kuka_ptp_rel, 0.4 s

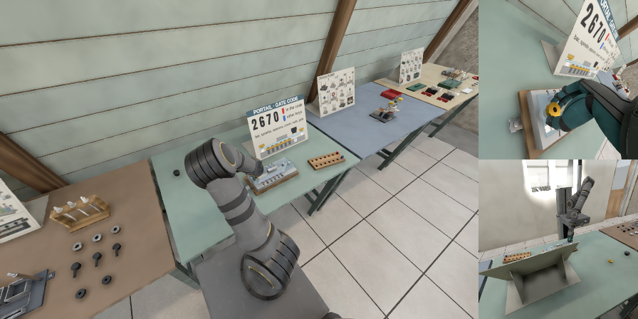R joints -25 42 -52 127 -58 -11 101, 418 -206 76, -1 1 -100, 60 -80 -2, 20, tips 11 22 104, 21 55 105, 6 55 105. Torso joints 592. Base. Camera 8 121 763, 59 -33 -74, -49 -87 0

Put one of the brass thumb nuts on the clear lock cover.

PTP_REL {A1 11.24, A2 3.47, A3 15.65, A4 -17.23, A5 25.91, A6 36.41, A7 8.85}
GRIP(5.7)
SET_thumb({thumb_x 1.4, thumb_y 0.1, thumb_z 1.0})
SET_middle({middle_x 0.3, middle_y 1.8, middle_z 0.7})
